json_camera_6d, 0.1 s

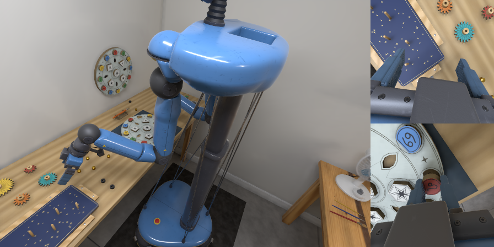R -135 -21 1358, -15 78 60, 84 -23 50, 29. L -492 195 769, -62 71 34, -30 -62 73, 94. Base. Camera 880, 15 -78 -61
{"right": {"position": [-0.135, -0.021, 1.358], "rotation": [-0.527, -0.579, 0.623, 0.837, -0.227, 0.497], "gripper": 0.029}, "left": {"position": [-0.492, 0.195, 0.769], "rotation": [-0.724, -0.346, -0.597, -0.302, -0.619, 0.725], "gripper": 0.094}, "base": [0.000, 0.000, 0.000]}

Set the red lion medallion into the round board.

{"right": {"position": [-0.135, -0.018, 1.361], "rotation": [-0.522, -0.580, 0.625, 0.840, -0.224, 0.494], "gripper": 0.016}, "left": {"position": [-0.492, 0.195, 0.769], "rotation": [-0.724, -0.346, -0.597, -0.302, -0.619, 0.725], "gripper": 0.094}, "base": [0.000, 0.000, 0.000]}
